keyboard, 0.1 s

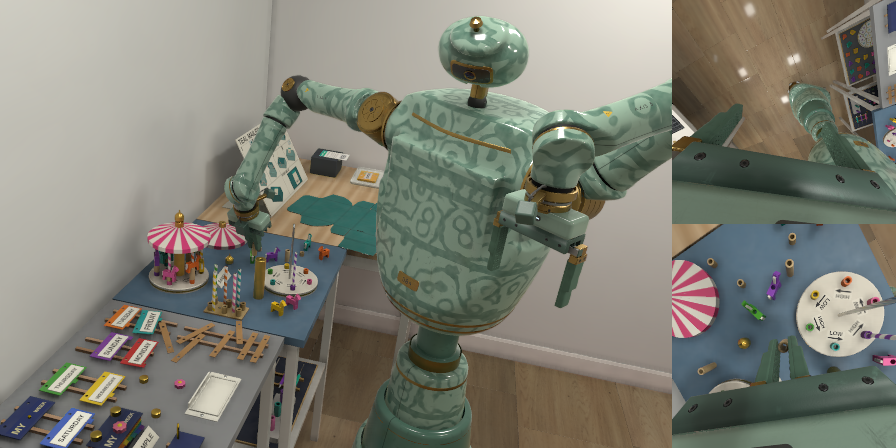R -141 848 1640, 17 93 33, 88 1 -47, 13. L 330 446 833, 0 100 0, -64 0 77, 110. Base. Camera 948, 4 42 91, 99 -11 0

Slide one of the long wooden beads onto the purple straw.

R> d13 r13 s12 e3 x4
